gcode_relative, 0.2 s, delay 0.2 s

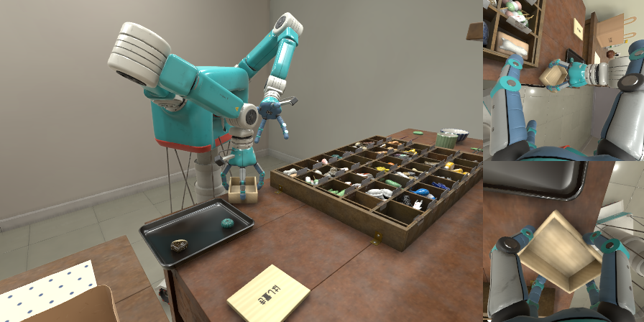R 324 -302 32, -1 0 -100, -43 91 1, 107, tips 0 -60 123, 45 0 123, 0 60 124, -45 0 123. L 335 -147 176, 12 -82 -55, 55 -41 73, 126, tips 0 98 105, 78 0 121, 0 -78 121, -100 0 105. Camera 625 -924 373, -41 84 -35, 90 43 -3

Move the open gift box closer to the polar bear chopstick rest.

T1 G91 G1 X0.0 Y0.0 Z0.0 A0.0 B0.0 C0.0 S91.9
T1 M100 (index) 0.0 0.0 0.9
T1 M100 (ring) 0.1 0.0 0.9
T2 G91 G1 X-8.9 Y-12.5 Z-15.2 A-6.7 B1.3 C4.1 S126.1
